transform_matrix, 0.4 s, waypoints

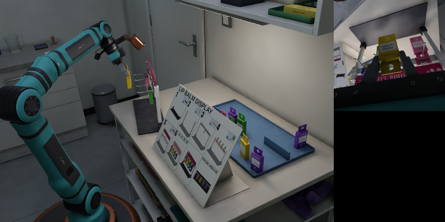R 452 163 247, 33 -24 -91, 48 87 -5, 45. Base. Camera -151 -1142 809, 46 74 -49, 82 -56 -8
matrix: -0.810 0.482 0.334 0.452 0.421 0.875 -0.239 0.163 -0.407 -0.053 -0.912 0.247; gripper: 0.045
base: 0.000 0.000 0.000

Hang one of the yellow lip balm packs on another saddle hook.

matrix: -0.823 0.425 0.377 0.467 0.385 0.905 -0.179 0.177 -0.417 -0.002 -0.909 0.177; gripper: 0.043
